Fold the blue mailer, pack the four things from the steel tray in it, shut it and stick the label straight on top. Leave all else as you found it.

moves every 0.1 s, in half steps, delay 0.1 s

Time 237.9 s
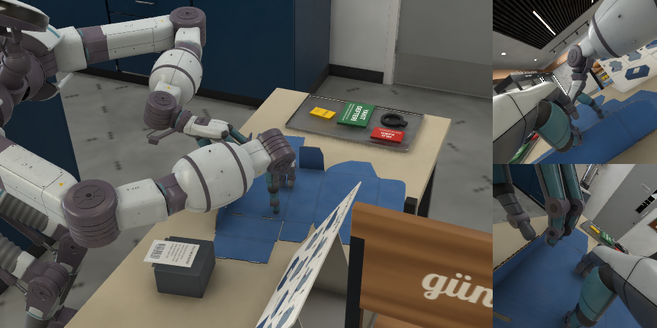C535 R507771598502600500527500596091t519502653i529612654m505614654e406720518 L476748607551584483420554526027t522464653i530417655m506416654e439706738

L511504610512526524500t499502500e413466641
L521510618512528524500e399468645
L521510618512530524500t499501500e395474629
L521510616512530526500e397476613
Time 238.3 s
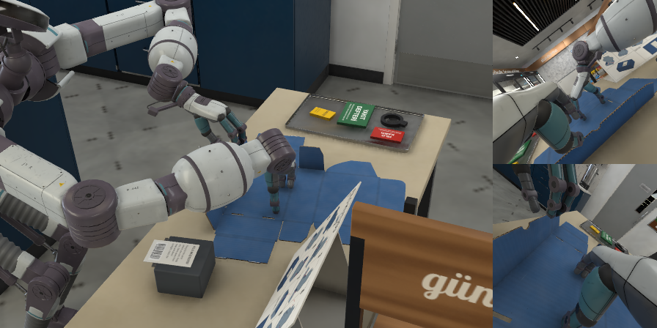C535 R507771598502600500527500596091t519502653i529612654m505614654e406719518 L473746627538591483420542542029t522466653i530417655m506416654e424700763

L521510616512530526500e403476593
L523508616510528524500
L519508590508522520500
L512508548
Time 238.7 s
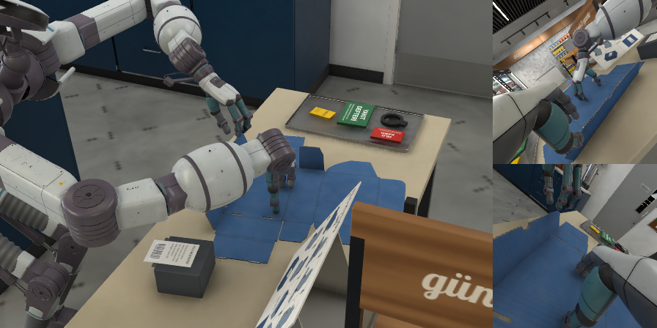C535 R507771598502600500527500596091t519502653i529612654m505614654e406719518 L476747650521597486425526561030t521467653i530417655m506416654e404695782

L508506510502504506500
hold
hold
L514552500
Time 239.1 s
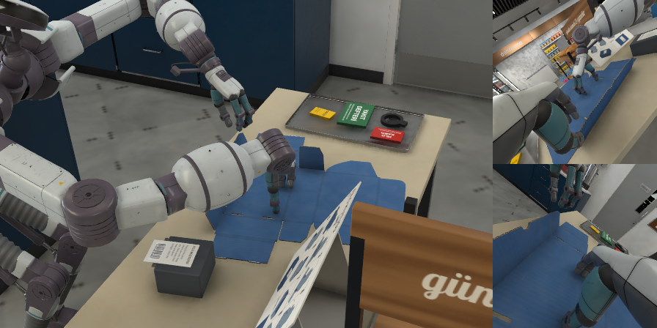C535 R507771598502600500527500596091t519502653i529612654m505614653e406719518 L476747656516598486427521565030t521467653i530417655m506416654e401695785

L524594500e512524494
L536612498e520528488
L546588492500502502500e528520480
L556550488504512504500
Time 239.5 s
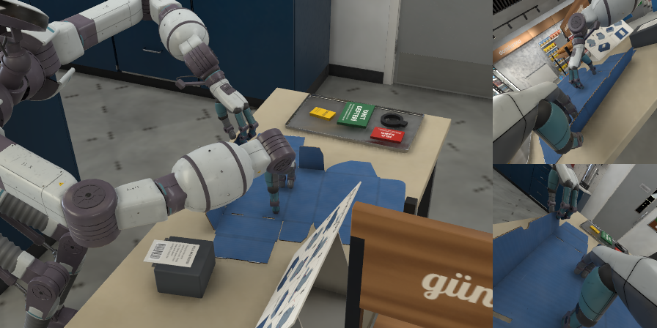C535 R507771598502600500527500596091t519502653i529612654m505614653e406719518 L479761656515598486427520565030t521467653i530417655m506416654e403699784

L564518482506522508500
L566494474510530510500
L560494466512534510500
L552494456512536508500
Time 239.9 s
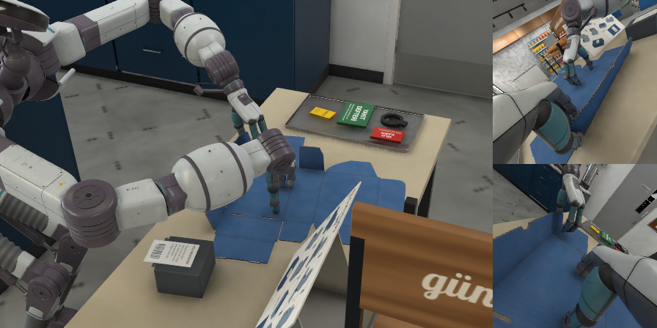C535 R507771598502600500527500596091t519502653i529612654m505614653e406719518 L490766653509599489436514575030t521468653i530417655m506416654e412697776

L544498448510538508500t500499500
L532502440506540506500e558498430
L522504434504540504500e552508434
L508506432502540502500e544518442
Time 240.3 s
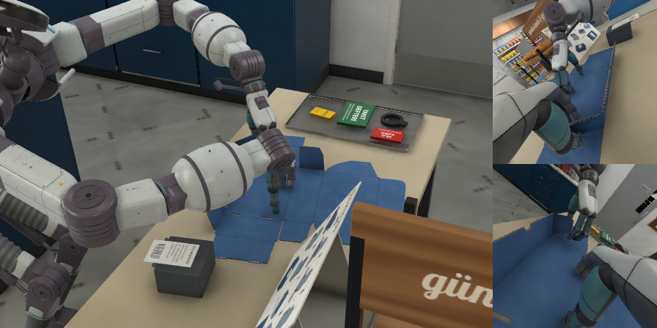C535 R507771598502600500527500596091t519502653i529612654m505614653e406719518 L497764644502600494457506590031t522468653i530417655m506416654e424696763

L494510434498540500500t499498500e538528448
L480508440492540500500e524530466
L468508448490538500500e516530476
L458510456488532500500t500498500
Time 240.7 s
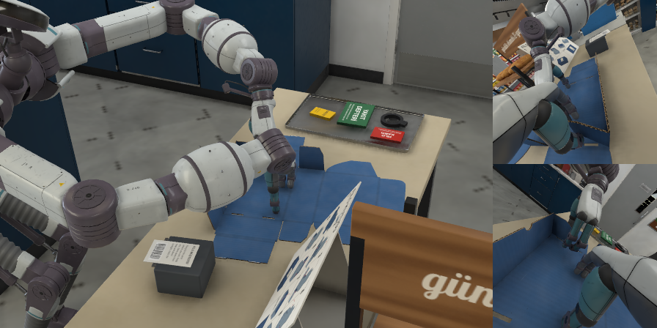C535 R507771598501600500527500596091t519502653i529612654m505614653e406719518 L495764631501600493484507599031t521468653i530417655m506416654e431700753

L454510462490526500500t501498500
L468512476494516502500
Lt501498500
L504508498
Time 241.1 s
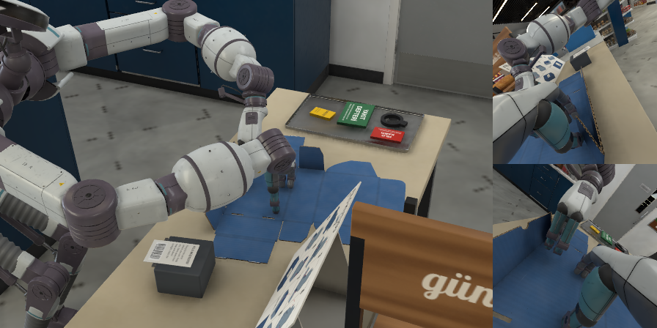C535 R507771598502600500527500596091t519502653i529612654m505614653e406719518 L486765623500599487503513599030t521467653i530417655m506416654e432705751

hold
Lt501499500
hold
R496534492 L520494502t501503500i500497500m500497500
R496498486 L542474508t501508500i500493500m500494500
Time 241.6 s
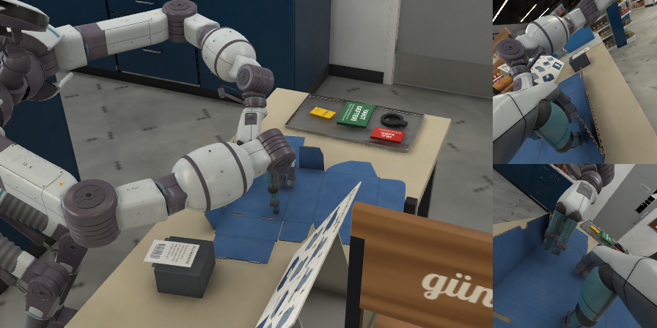C535 R507771598501600500527500596091t519502653i529612654m505614653e406719518 L486765623499599486503514599029t521466653i530417655m506416654e432705751

R492462472 L552450516t501513500i500490500m500491500e506480490
R490432452 L542434524500500500500t501515500i500489500m500490500e500474500
R484416440t500499500i500501500e480458466 L526422530t500512500i500489500m500489500e496468506
R482422436e478462466 L518422532t500510500i500489500m500489500e494470508
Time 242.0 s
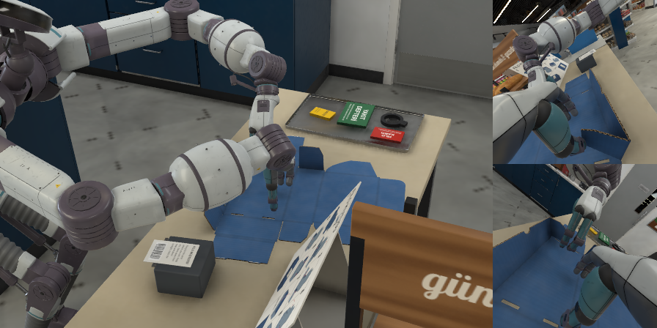C535 R506762591501600500527500596089t522504653i530613654m506613654e404716514 L495754627499599486504514599054t522481654i530405655m506406654e433702750

R490440448e482470474 L516440524t499509500i500489500m500489500e494474506
R496476472 L510474512t500510500i500489500m500489500
Lt500510500i500490500m500490500
L502504500
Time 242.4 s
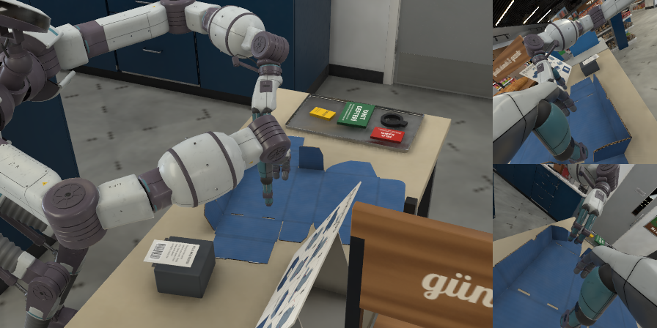C535 R503752583501600500527500596090t521503653i530613654m506613654e400711509 L497744631499599486503514599080t521492654i530391655m506392654e432698751

hold
hold
hold
L498500500
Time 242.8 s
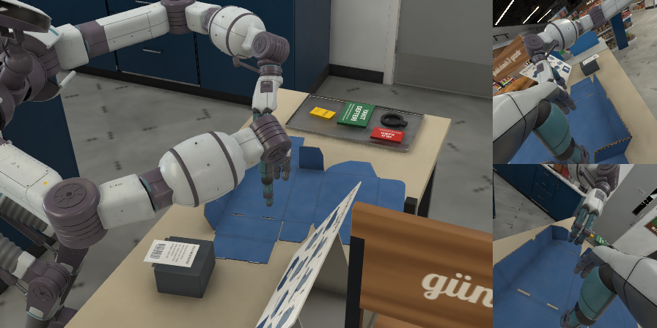C535 R503752583500600500527500596090t521503653i530613654m506613654e400711509 L497744631499599486503514599090t521498654i530387655m506387654e432698751

R500502500 L496498500
L494496500
R498500500
hold
hold
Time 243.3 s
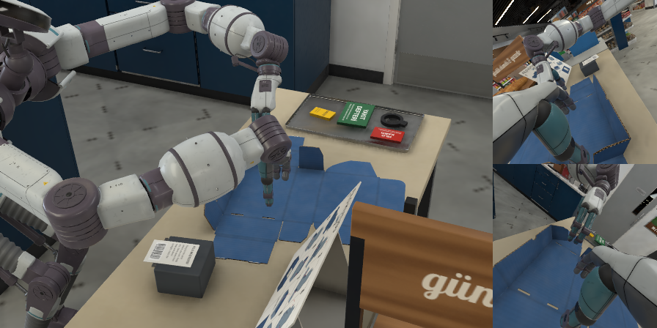C535 R503752583500600500527500596090t521503653i530613654m506613654e400711509 L496744631499599486503514599090t521498654i530387655m506387654e432697752

R476496490500514500500t500501500i500498500m500499500 L534486496512510500500
R450488482500528500500t500504500i500495500m500496500 L564474490522518498500
R434482472500536500500t500508500i500491500m500492500 L570480468522516498500e549468396
R434482470502538500500t500510500i500490500m500490500 L554502452516510498500e541480404
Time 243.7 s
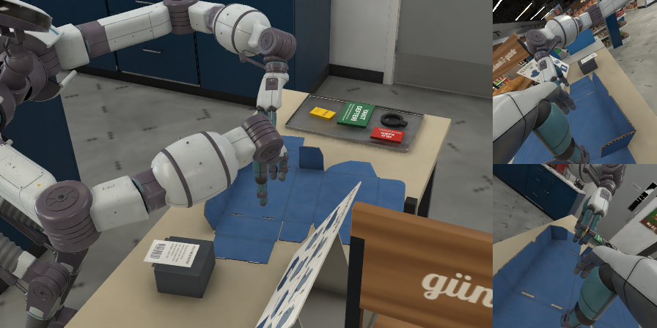C535 R499751582500600499536501593087t521504653i530611654m506612654e395710503 L503741631499600493509507599090t522498654i530387655m506387654e436695744

R436484476502538500500t500511500i500489500m500489500 L544518446e536496414
R436486480502536502500t500511500i500489500m500489500 L538530448e528508428
R438482480500536502500t500510500i500489500m500489500 L528554454e518522450
R436482476500536500500t500509500i500489500m500489500 L516580462e514536464
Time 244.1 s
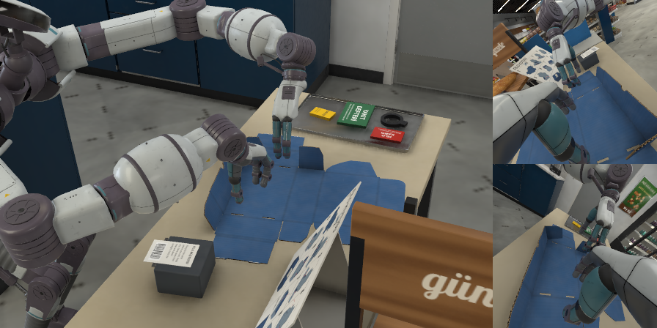C535 R486748576500600500559500581061t522517653i530598654m506599654e380706490 L512744621499600500514500599090t522498654i530387655m506387654e443694726

R436488478502536498500t500509500i500489500m500489500 L504602474e508548482
R440490484504536496500t500509500i500496500m500496500 L500602484e504548492
R442500494504534494500t500504500i500496500m500496500 L498588494e504542494
R446508504506532490500t500503500m500497500 L498566496
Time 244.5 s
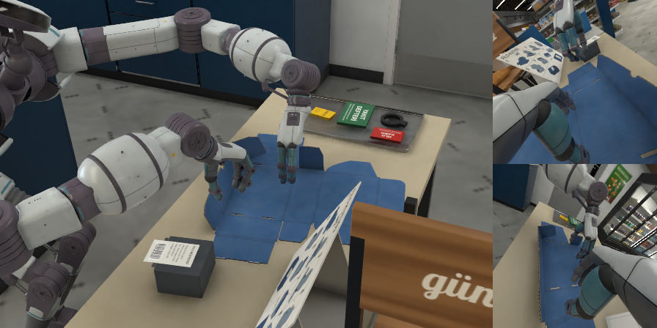C535 R473745572502600501578498563038t522528653i530585654m506586654e367703481 L514761615499600500514500599090t522498654i530387655m506387654e445702721

R448512512508532486500t499500500i500500501m499500500 L498548498
R448516514510532484500t500508498i500496499m500498499 L498544500
R452516514510532484500t500501500i500499500m500499500 L498542502
R460518514508528484500t500503499i500497499m500499500e462514484 Lt500499500
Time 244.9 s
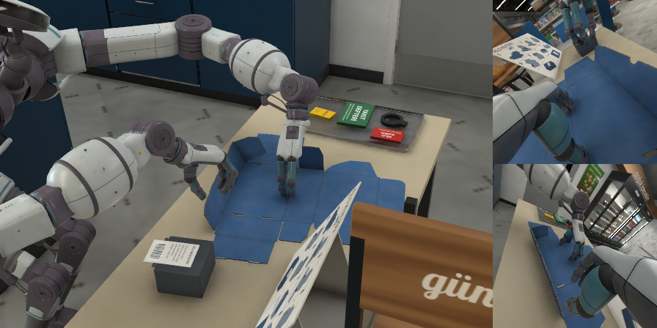C535 R462746574512599504589487543033t521531653i530584655m505585654e355704475 L514769614500600499513501599090t521498653i530387655m505388654e445707721

R478516510506518490500t501508499i500494499m500498500 Lm501498501
R494508504t500500501i500499500m500501500 Lt501498500m501497502
Rt500505500i500497500m500498500
Rt499495501i500504501m500500501 Lm501496502
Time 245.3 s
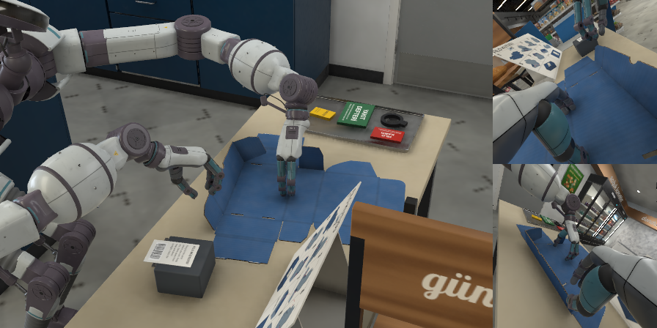C535 R456748576521598507593478530023t522538652i530579654m506583654e350707473 L514769614501600499513501599090t521499653i530387655m505388654e445707721

Lt501497500
hold
Lm501495502
R510506498i500501500 Lt501496501i500499500
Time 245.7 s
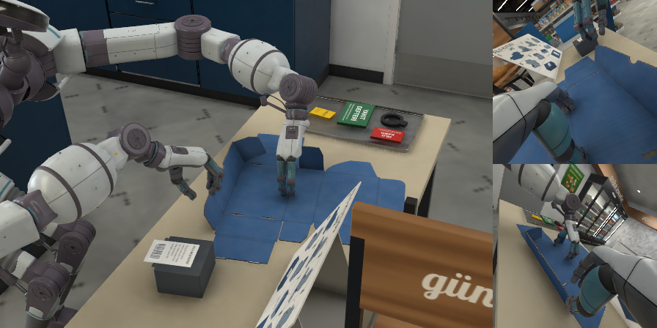C535 R456748576520598507593479530029t521533653i530582655m506583655e350707473 L514769614501600498513501599090t521499653i530387655m506388654e445707721

R512506498
Lm501495502
L500542502m501494502
Lt501496501
Lt501495501
R506508498
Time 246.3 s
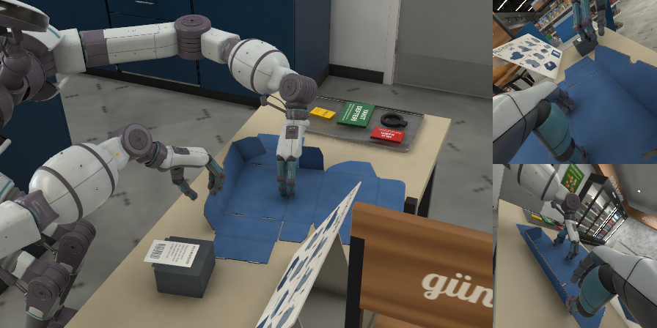C535 R457748576520598507593479530030t521533653i530583655m506583655e350707473 L514769614501600499513501599090t521498653i530387655m506388654e445707721

R512542496 Lm500493502
R520584492
R532604488e508538506
R542592484e514528508 Lm500493502
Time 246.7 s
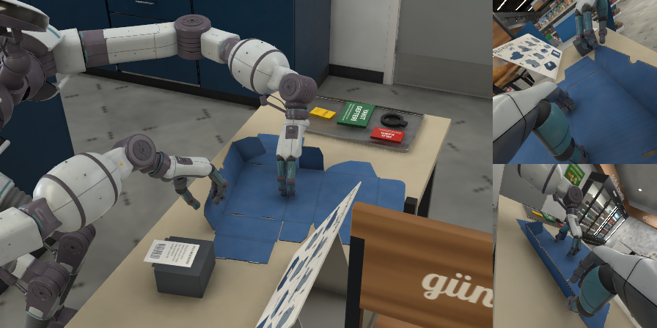C535 R459758575520598507593479530030t521533653i530583655m506583655e351710474 L514769614501600499513501599090t521498653i530386655m506387654e445707721

R554554486498492504500
R562520490496480508500
R568492498494472512500
R566490506494466514500 Lt501495500m500492502
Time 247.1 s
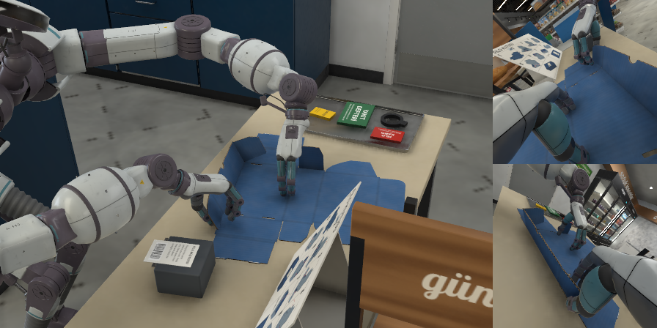C535 R469767573516599506591483539030t521532653i530583655m506583655e356713476 L514769614501600499513501599090t521498653i530386655m506388654e445707721

R564488518494464514500
R562494528494462512500
R556498542494460508500t500502500e576490546
R548502550496460504500e572498548
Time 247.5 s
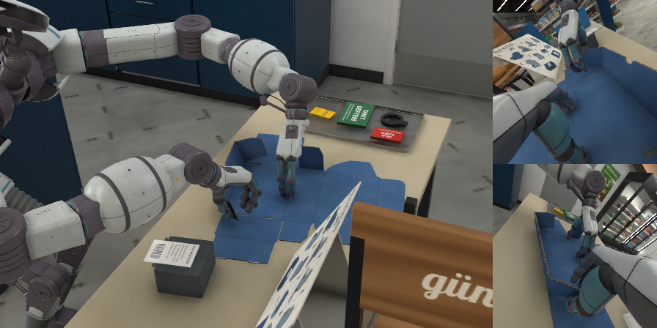C535 R480765577506600504579493561031t522531654i530583655m506583655e369709483 L514769615501600498513501599090t521497653i530386655m506387654e445707721

R536502558500460502500e558508542 L500542500504502504500m499492502
R522504562502460500500e552514540
R508508562506462498500t500502499
R494510562508462496500t500503499 Lm499491502
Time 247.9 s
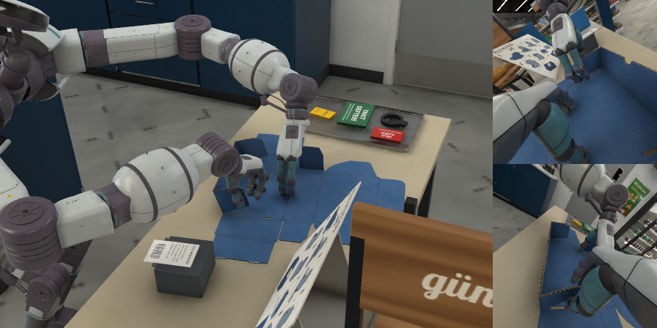C535 R485764589504600505558494581031t522532654i530583655m506583655e382710491 L514769615501600498514501599090t522497653i530386655m506387654e445707721

R482510558510466494500
R472512554510472496500
R478512536508482498500
Rt500501500
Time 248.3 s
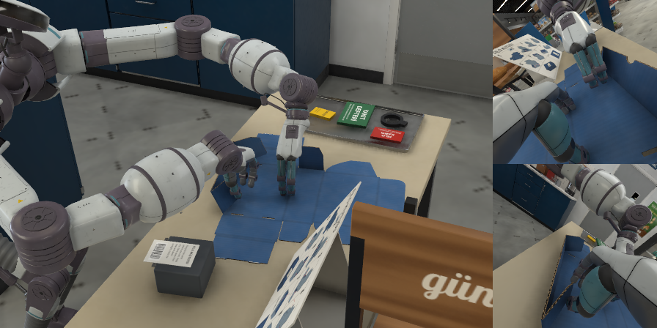C535 R480765601506599512539487591029t521533653i530583655m506583655e386716495 L514769615501600498514501599090t522497653i530386655m506387654e445708721

R502506502 Lt500495501
R504506498
hold
Rt501500500
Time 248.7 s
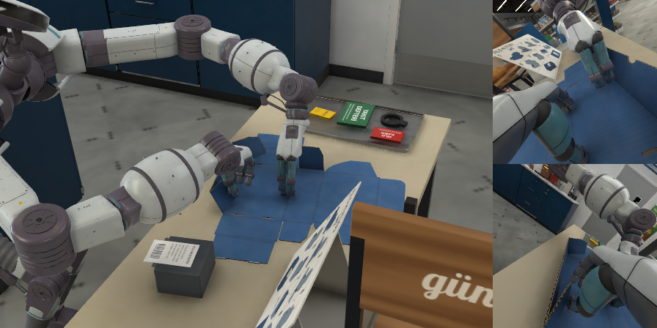C535 R479765602506599513537486592029t521534653i530583655m506583655e386717495 L514769615501600499514501599090t522497653i530386655m506387654e445708721

hold
R506508498t501499500 Lt500496501m500491502
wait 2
Lt500499500m500493502
Lt500497500i500502500m500499501
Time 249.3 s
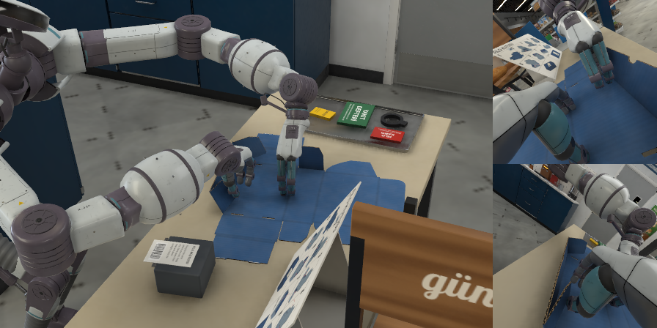C535 R479765602506599513537486592029t521533653i530583655m506583655e386718495 L514769615501600499513501599090t522497654i530386655m506387654e445707721

Lt500493500i500505500m500502500
Rt501499501e502484500 Lt500489500i500507500m500503500
Re502464498 Lt500490500i500505500m500502500
Re504448498 Lt500491501i500503501m500500501
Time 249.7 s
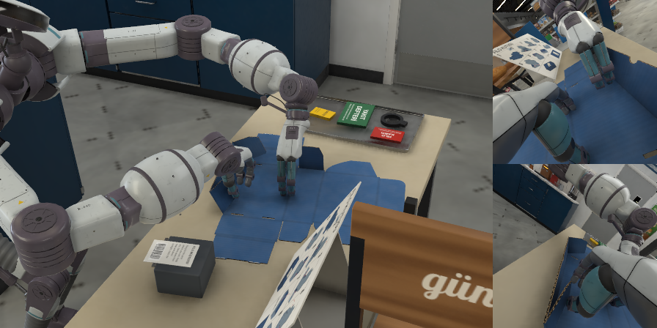C535 R479766602506599513537486592030t521533653i530583655m506583655e386717495 L514769614501600499514501599090t521499653i530388654m506389654e445707721

Rt500499500e502448498 Lt500493501i500502501
Re502448500 Lt500494501i500501501
R506504500e506446504 Lt500496500i500501500m500500501
Re506446506 Lm500499501
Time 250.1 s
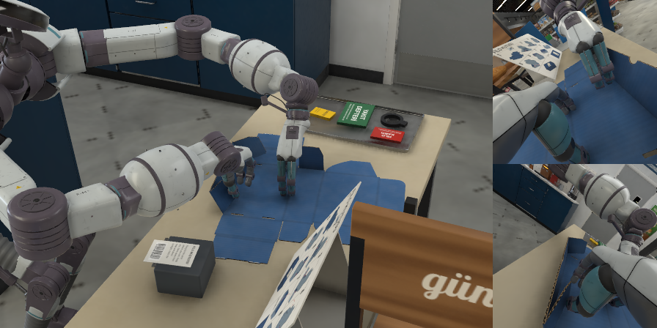C535 R479766602506599513537486592031t521532654i530583655m506583655e386706495 L514769614500600499514501599090t521498653i530388655m506388654e445707721

Re504448506 Lt500497500
Rt500501500 Li501500500
Re500480502
hold
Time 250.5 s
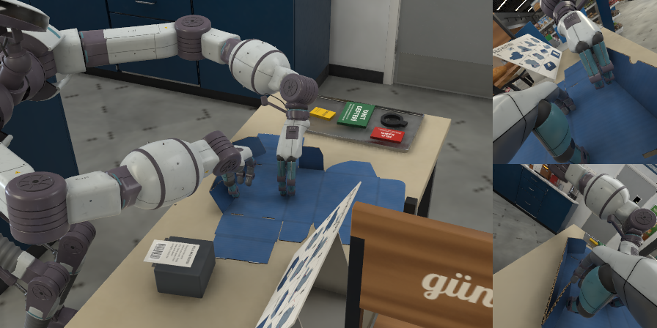C535 R479766602506599513537486592031t521532654i530583655m506583655e387697496 L514769614500600499514501599090t521499653i530388655m505388654e445707721

hold
Lt500497501
Rt501501499
R506502498
R522478482 Li500499500
